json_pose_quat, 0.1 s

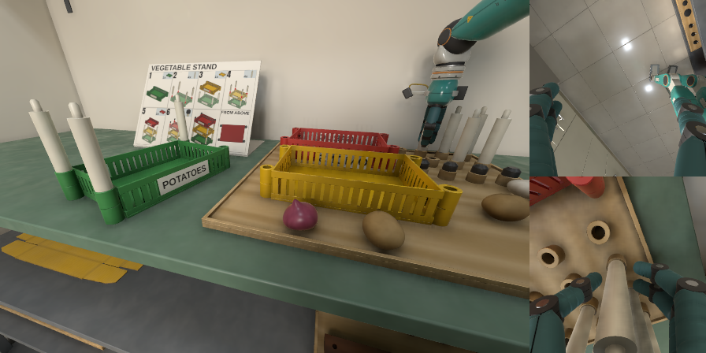R 285 -755 920, -1 -1 -100, 14 -99 0, 35, tips 0 -27 145, 12 26 146, -12 25 146. L 234 522 1116, 0 0 -100, 0 -100 0, 126, tips 0 75 145, 12 -74 147, -12 -74 147. Base. Head -42 24. Camera 176 -62 1050, 68 -61 -41, -67 -74 0
{"right": {"position": [0.285, -0.755, 0.920], "rotation": [0.002, 0.998, 0.069, -0.005], "gripper": 0.035, "thumb": [0.000, -0.027, 0.145], "index": [0.012, 0.026, 0.146], "middle": [-0.012, 0.025, 0.146]}, "left": {"position": [0.234, 0.522, 1.116], "rotation": [0.000, 1.000, 0.000, 0.000], "gripper": 0.126, "thumb": [0.000, 0.075, 0.145], "index": [0.012, -0.074, 0.147], "middle": [-0.012, -0.074, 0.147]}, "base": [0.000, 0.000, 0.000], "head": [-0.733, 0.419]}

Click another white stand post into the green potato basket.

{"right": {"position": [0.284, -0.755, 0.919], "rotation": [0.003, 0.998, 0.069, -0.005], "gripper": 0.036, "middle": [-0.012, 0.026, 0.146]}}
